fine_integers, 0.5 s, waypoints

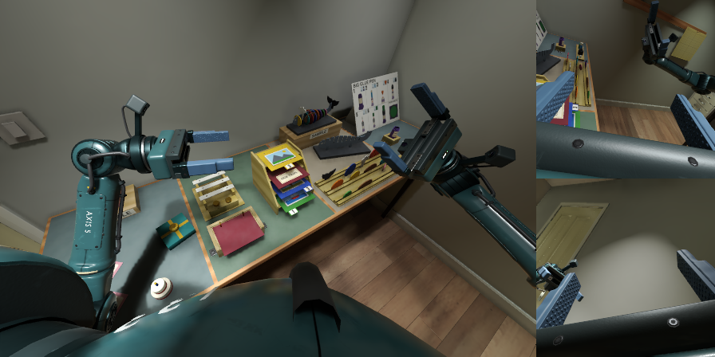R 453 -162 416, -2 79 62, 68 -44 59, 110. L 396 151 355, 39 -92 -7, -91 -39 14, 110. Base. Head 10 45. Camera 109 14 578, 70 12 -71, 17 -98 0
45300,-16154,41628,-3972,-10732,-21863,11000,39599,15127,35509,15993,-9018,13548,11000,0,0,0,1746,7867

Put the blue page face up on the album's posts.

49179,-10585,34155,-8917,-6148,-14595,11000,39599,15131,35517,15989,-9018,13544,11000,-2,-16,-1,1736,7865
